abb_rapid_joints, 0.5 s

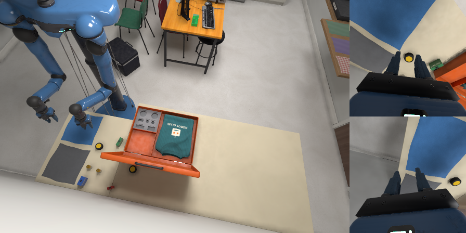R joints -10 -1 119 -1 -112 -15, 432 -156 179, 12 0 -99, -42 91 -5, 41. L joints -17 1 118 -2 -112 41, 430 114 178, 12 0 -99, -42 91 -5, 39. Torso joints 778. Base. Camera 793 766 1377, -43 -3 -90, -18 98 5
T_ROB_R: MoveAbsJ [-10.5,-0.5,119.5,-1.3,-112.0,-15.1], vmax, fine, tool0;
T_ROB_R: g_MoveTo 40.8;
T_ROB_L: MoveAbsJ [-17.3,0.7,117.9,-2.1,-111.9,41.5], vmax, fine, tool0;
T_ROB_L: g_MoveTo 38.8;
Set_torso [778.4];
Set_base [0.0,0.0,0.0];

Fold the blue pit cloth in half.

T_ROB_R: MoveAbsJ [-10.6,-1.7,119.7,-1.0,-111.1,-17.2], vmax, fine, tool0;
T_ROB_L: MoveAbsJ [-17.3,-0.4,118.3,-1.6,-111.1,37.6], vmax, fine, tool0;
Set_base [0.1,-0.2,0.0];
